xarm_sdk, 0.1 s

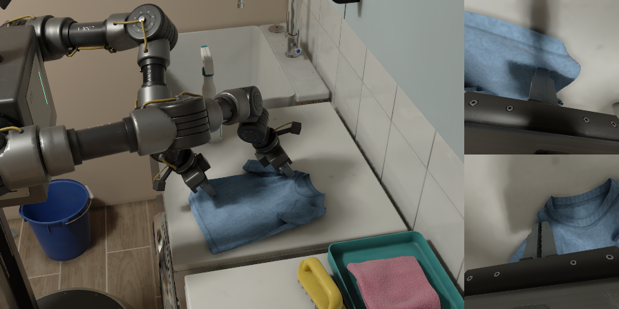R 726 -16 17, 48 8 -87, 16 -99 -1, 3. L 507 -53 18, 48 8 -87, -17 99 0, 0. Base. Camera 389 -1177 995, 12 79 -61, 98 -18 -3
right.set_servo_cartesian([726.1, -16.5, 17.4, -179.7, -29.3, 9.0])
right.set_gripper_position(26)
left.set_servo_cartesian([507.3, -53.3, 18.4, -180.0, 29.1, -170.4])
left.set_gripper_position(0)
base.move(0.0, 0.0, 0.0)

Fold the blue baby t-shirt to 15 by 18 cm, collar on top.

right.set_servo_cartesian([726.4, -16.5, 14.2, -179.6, -29.1, 9.0])
right.set_gripper_position(13)
left.set_servo_cartesian([507.9, -52.4, 16.8, -179.9, 29.0, -170.4])
